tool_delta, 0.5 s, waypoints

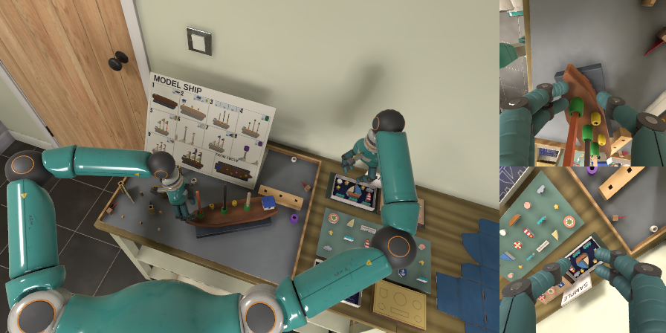R 389 793 519, 0 100 1, -57 -1 82, 29, tips 0 -24 145, 12 23 147, -12 23 147. L -120 926 443, 25 96 -7, 9 4 99, 34, tips 0 26 145, 12 -25 147, -12 -25 146. Base. Camera 1839, 6 83 55, 100 -8 0

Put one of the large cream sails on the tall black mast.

R500500500500500500501t500500500i500501500m500500500 L656541450504497527496t500497500i500503500m500502500 B500500500
